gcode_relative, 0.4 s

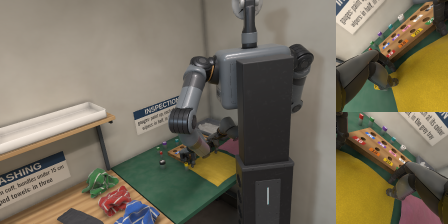R 284 147 17, -1 1 -100, 82 57 -1, 6, tips 17 31 124, 25 63 126, 6 44 75, -13 40 67. L 169 303 17, 0 0 -100, -82 -57 0, 10, tips 16 -26 124, 25 -62 125, 6 -44 75, -13 -41 67. Base. Camera -1007 341 770, 94 4 -34, -1 -99 -13

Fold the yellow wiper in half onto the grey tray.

T1 G91 G1 X0.1 Y0.2 Z0.4 A0.0 B0.0 C0.0 S0.0
T1 M100 (thumb) 0.0 3.6 0.1
T1 M100 (index) 0.3 -5.6 0.3
T2 G91 G1 X0.0 Y0.0 Z0.0 A0.0 B0.0 C0.0 S5.7
T2 M100 (thumb) -0.2 2.4 0.6
T2 M100 (index) -0.5 5.8 0.1
